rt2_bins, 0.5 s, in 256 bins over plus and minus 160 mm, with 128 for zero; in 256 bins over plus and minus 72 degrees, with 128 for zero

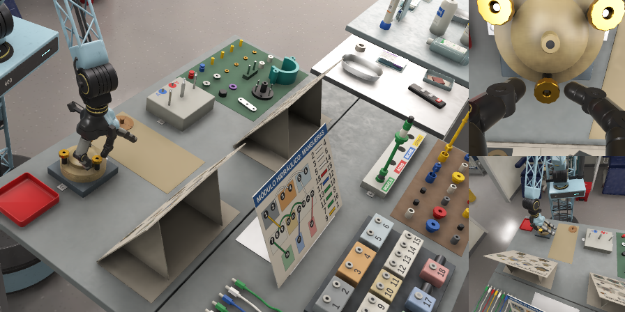R 560 -184 105, 0 0 -100, 26 97 0, 44, tips 0 -37 177, 30 123 158, 0 30 178, -30 124 157. Base. Camera 1144 -1216 1239, -13 73 -67, 93 33 18

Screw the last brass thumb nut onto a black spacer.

0 128 128 128 128 128 128 197 128 135 127 128 128 128 128 123 128 128 128 128 128 128 128
